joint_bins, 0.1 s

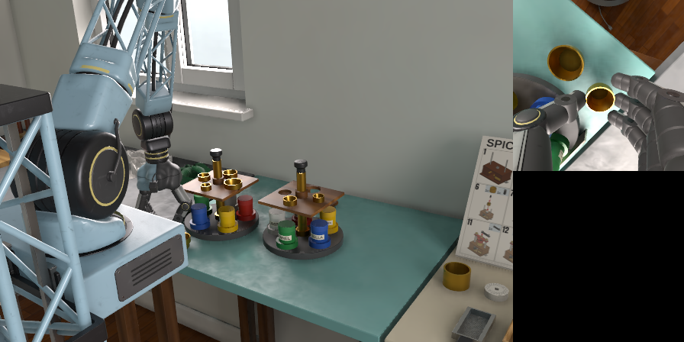R joints -17 44 21 120 -40 23 -54, 509 314 54, 0 0 -100, -57 82 0, 37, tips 0 -29 175, 30 25 177, 0 31 178, -30 26 177. Torso joints 571. Camera -401 -733 713, 73 58 -36, 61 -79 -5

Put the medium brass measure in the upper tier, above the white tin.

135 120 132 130 137 133 129 36 128 128 128 128 127 128 128 128 128 128 128 128 128
